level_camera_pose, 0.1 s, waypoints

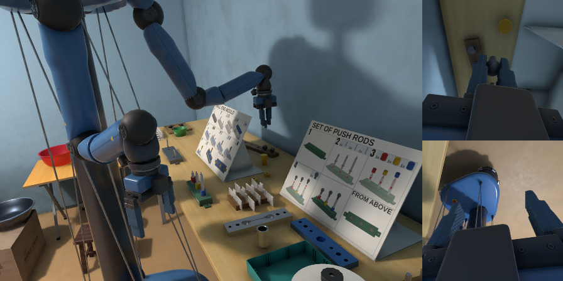R -169 377 612, 0 100 0, -54 0 -84, 94. L 216 375 1353, 0 100 1, -98 0 -22, 19. Base. Camera 573, -3 31 95, 100 10 0
R458594403500600500446500416094 L554594588500600501402500478019 B500500500

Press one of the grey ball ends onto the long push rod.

L556594563500600500402500482010
